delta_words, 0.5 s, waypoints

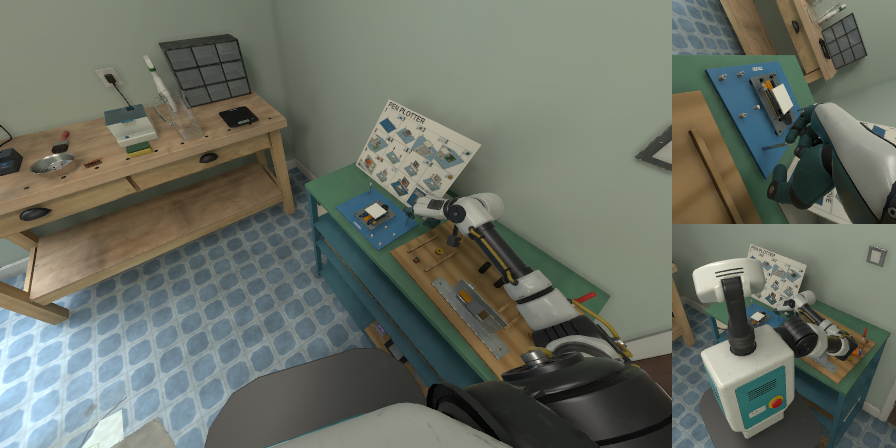R 277 580 506, 7 93 35, -85 -13 52, 17, tips 17 25 107, 17 70 107, 6 44 74, -10 40 66, -21 39 60. Base. Head -15 48. Camera 655, 0 76 65, 100 0 0

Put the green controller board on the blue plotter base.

R right 28 near 33 tipnear 4 ccw 33 tipright 12 open 1t500500500i500499500m500500500r500500500l500500500 B500500500
